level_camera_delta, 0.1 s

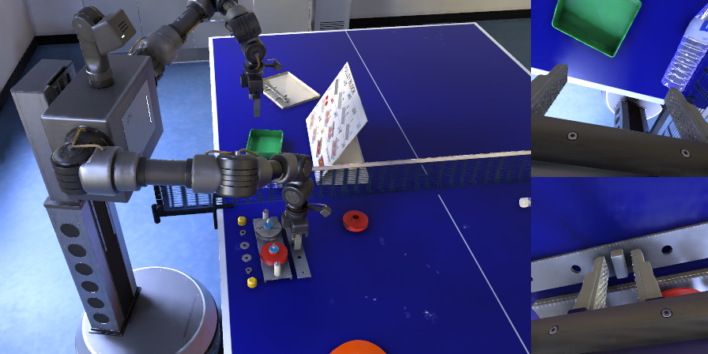R 79 1140 1095, 0 100 0, 15 0 -99, 28. L -50 924 1549, -1 100 0, 15 0 -99, 110. Camera 1160, -1 63 78, 100 1 0

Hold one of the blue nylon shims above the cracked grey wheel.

R500489500500500500500 L500500500
